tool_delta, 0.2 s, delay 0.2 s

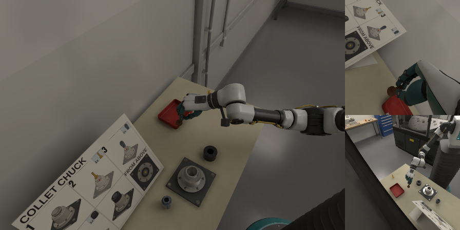R 24 650 542, -38 91 18, -92 -39 6, 3, tips 15 35 124, 24 52 125, 6 53 125, -10 43 56, -22 42 50. Base. Camera 815, -2 76 65, 100 3 0

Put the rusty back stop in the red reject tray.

R406514539511499524497t501509498i498496498m499496498r500500500l500500500 B500500500
